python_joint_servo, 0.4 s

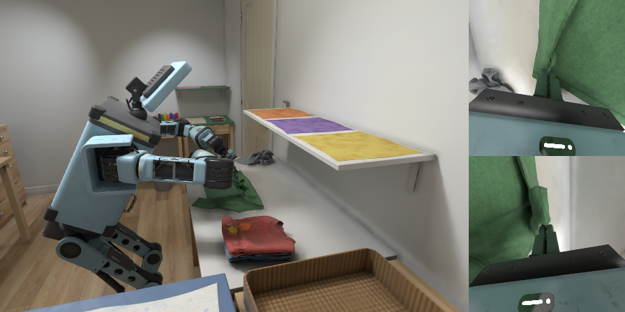R joints 119 27 -105 129 -157 98 14, 516 -84 96, 85 -4 -53, 53 5 85, 3. L joints 109 45 -90 110 49 -73 -18, 586 198 28, 53 0 -85, -85 -1 -53, 3. Torso joints 359. Base. Camera 238 -1144 598, 24 92 -33, 97 -25 -1
right.servo_j([2.072, 0.463, -1.838, 2.253, -2.736, 1.704, 0.249])
right.gripper.move(0.003)
left.servo_j([1.898, 0.782, -1.575, 1.925, 0.851, -1.277, -0.309])
left.gripper.move(0.003)
torso.move(0.359)
base.move(0.000, 0.000, 0.000)

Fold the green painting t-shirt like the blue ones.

right.servo_j([2.092, 0.442, -1.894, 2.270, -2.741, 1.714, 0.309])
right.gripper.move(0.004)
left.servo_j([1.898, 0.783, -1.575, 1.926, 0.850, -1.277, -0.308])
left.gripper.move(0.004)
